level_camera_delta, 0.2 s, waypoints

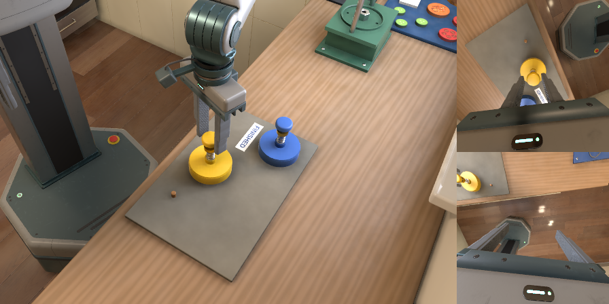R -351 452 401, 0 100 0, -73 0 -68, 128. L -8 653 553, 0 100 0, -63 0 78, 46. Camera 1624, 3 78 62, 100 -4 0

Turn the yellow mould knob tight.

R500500500500500500500 L500500500500497500477
